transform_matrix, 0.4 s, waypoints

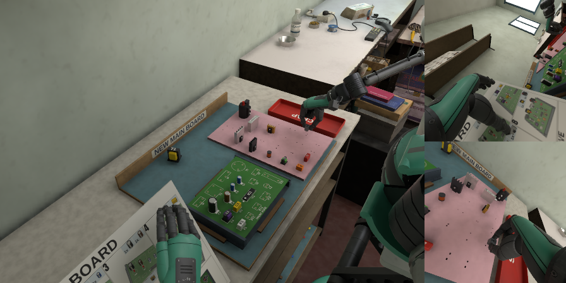R 410 -334 66, 6 1 -100, 100 -4 6, 0, tips 15 36 124, 16 58 125, 6 44 67, -10 41 59, -22 41 54. L 396 362 220, 74 -33 -59, -27 65 -71, 96, tips 15 12 123, 21 -106 124, 4 -106 125, -13 -107 122, -28 -104 102. Base. Camera 106 604 765, 48 -61 -63, -80 -60 -3
right matrix: 0.039 0.998 0.056 0.410 0.999 -0.040 0.009 -0.334 0.011 0.055 -0.998 0.066; gripper: 0.000; thumb: 0.015 0.036 0.124; index: 0.016 0.058 0.125; middle: 0.006 0.044 0.067; ring: -0.010 0.041 0.059; little: -0.022 0.041 0.054
left matrix: -0.619 -0.266 0.739 0.396 -0.679 0.654 -0.333 0.362 -0.395 -0.708 -0.586 0.220; gripper: 0.096; thumb: 0.015 0.012 0.123; index: 0.021 -0.106 0.124; middle: 0.004 -0.106 0.125; ring: -0.013 -0.107 0.122; little: -0.028 -0.104 0.102
base: 0.000 0.000 0.000

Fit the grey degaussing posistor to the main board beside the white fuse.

right matrix: 0.041 0.998 0.055 0.405 0.999 -0.041 0.008 -0.268 0.010 0.054 -0.998 0.095; thumb: 0.017 0.054 0.117; index: 0.019 0.041 0.118; middle: 0.006 0.044 0.064; ring: -0.011 0.041 0.057; little: -0.022 0.042 0.051
left matrix: -0.630 -0.260 0.732 0.396 -0.671 0.657 -0.344 0.362 -0.392 -0.707 -0.589 0.219
